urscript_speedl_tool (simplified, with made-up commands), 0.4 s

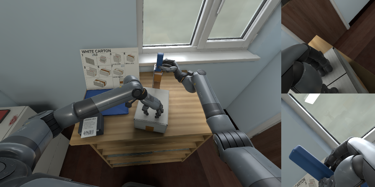R 121 417 609, -98 -1 20, 20 -21 96, 16, tips 17 29 123, 25 62 124, 6 61 124, -14 61 121. L 60 561 351, 1 100 -1, -98 1 19, 35, tips 17 -24 122, 26 -74 124, 6 -76 124, -15 -78 121. Base. Camera 681, 0 74 67, 100 0 0

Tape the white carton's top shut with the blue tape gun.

right: speedl(in_tool([0.006, -0.031, 0.007, 0.00, 0.00, 0.37]), a=5)
right: rq_move(252)
right: set_thumb([0.000, 0.000, 0.000])
right: set_index([0.000, 0.000, 0.000])
right: set_middle([0.000, 0.000, 0.000])
right: set_ring([0.000, 0.000, 0.000])
left: speedl(in_tool([0.000, 0.000, 0.000, 0.00, 0.00, 0.00]), a=5)
left: rq_move(140)
left: set_thumb([0.000, 0.000, 0.000])
left: set_index([0.000, -0.003, 0.002])
left: set_middle([0.000, 0.000, 0.000])
left: set_ring([0.000, 0.000, 0.000])
set_base([0.000, 0.000, 0.000])
